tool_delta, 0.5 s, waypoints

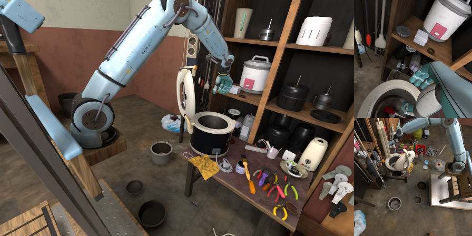R 264 310 975, -19 98 11, 69 5 72, 44, tips 15 17 124, 21 77 125, 4 76 125, -12 77 122, -28 79 109. Camera 1078, 3 46 89, 100 -7 0

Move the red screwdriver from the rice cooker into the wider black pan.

R462513602507499496501t500500500i500500500m500500500r500500500l500501500
